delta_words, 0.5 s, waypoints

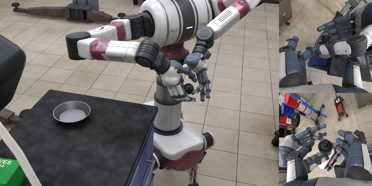R 190 660 1071, 70 69 17, -35 54 -76, 61, tips 0 -41 145, 23 42 149, 0 37 146, -23 37 147. L 183 672 1095, -35 54 -76, -90 -43 10, 34, tips 0 27 144, 23 -78 145, 0 -25 146, -23 -78 145. Camera 824, 0 54 84, 100 0 0

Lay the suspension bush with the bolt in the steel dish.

R left 18 away 10 tipnear 2 cw 2 tipright 3 open 1t500500500i500495498m500502501r500500500 L up 1 tipnear 10 cw 15 tipright 22 close 15t500475490i500500500m500537482r500500500
